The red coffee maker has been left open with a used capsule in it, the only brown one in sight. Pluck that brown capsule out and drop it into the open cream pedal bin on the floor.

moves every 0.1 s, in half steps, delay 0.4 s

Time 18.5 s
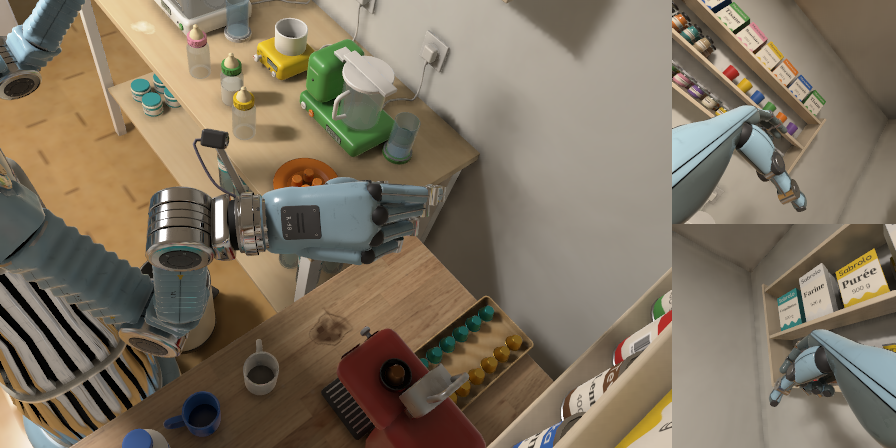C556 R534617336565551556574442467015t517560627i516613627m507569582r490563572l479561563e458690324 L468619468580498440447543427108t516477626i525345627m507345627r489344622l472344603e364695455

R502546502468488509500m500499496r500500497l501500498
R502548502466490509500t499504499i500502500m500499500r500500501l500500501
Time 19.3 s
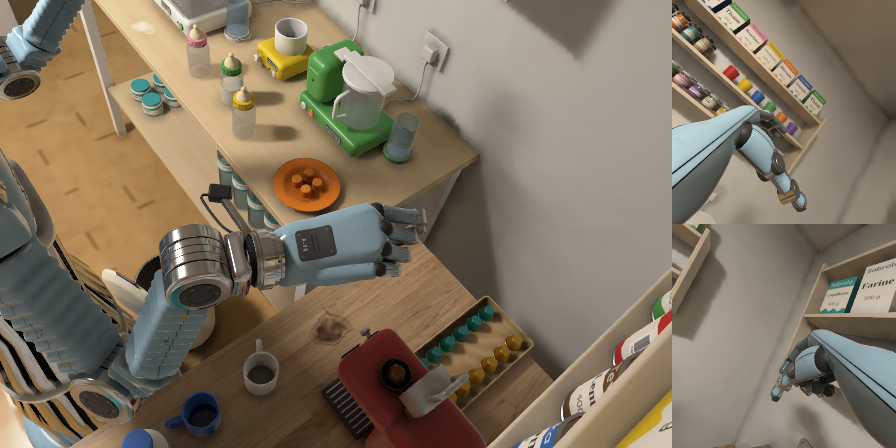C556 R535641335548582530584447511010t517564627i516612627m507569581r491563572l479561562e448689303 L468619468580498440447543427108t516477626i525345627m507345627r489344622l472344603e364695455

R504552500468488509500
R504554500468488509500
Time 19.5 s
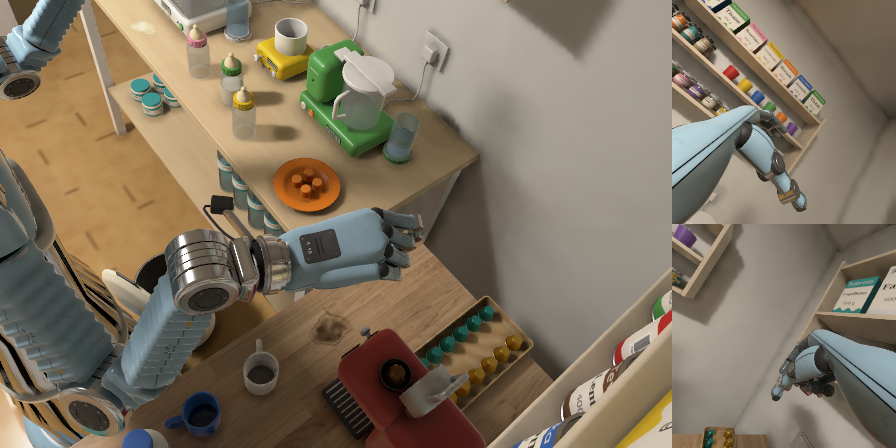C556 R535646335545587521585451521010t517564627i516611627m507569581r491563571l479561562e446688299 L468619468580498441447543427108t516477626i525345627m507345627r489344622l472344603e364695455

R504554500468490509500
R506556498466490509500
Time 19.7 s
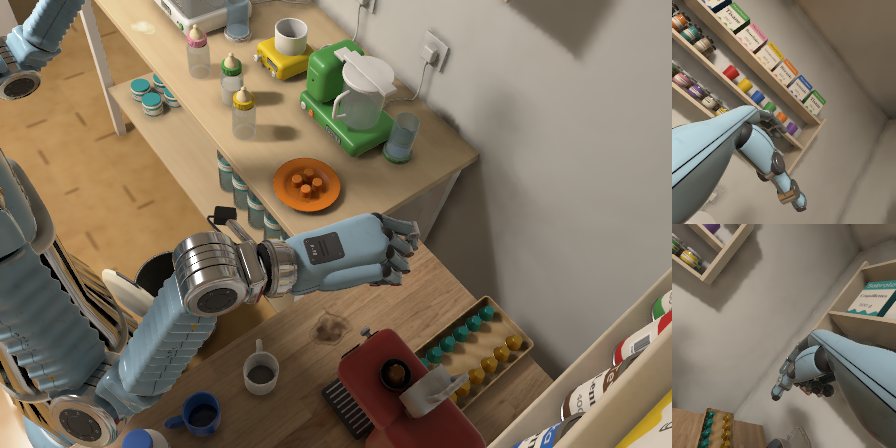C556 R535652335541591511585458531009t517565627i516612627m506569581r491563572l480561563e445686295 L468619468580498441447543427108t516477626i525345627m507345627r489344622l472344603e364695455

R508558496466488507500
R508560494468488507500
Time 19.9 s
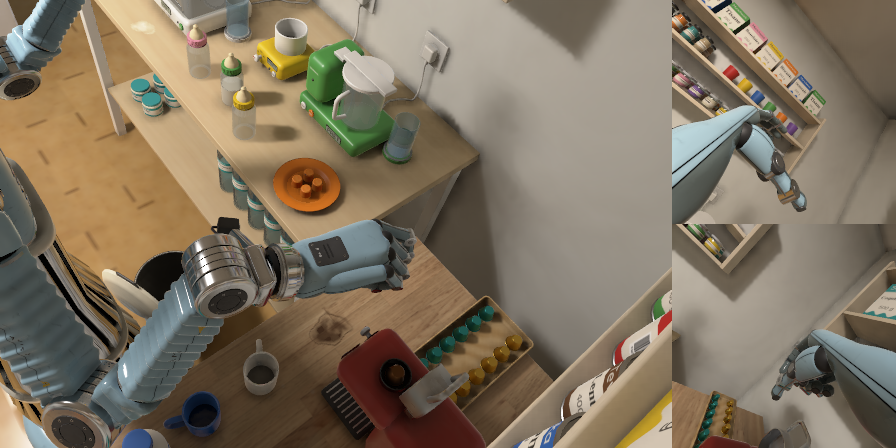C556 R536659334537593501585465540009t517565627i516612627m506569581r491563572l479561563e444684292 L468619468580498441447543427108t516477626i525345627m507345627r489344622l472344603e364695455

R510562492468490509500
R512564488468490507500e502492492
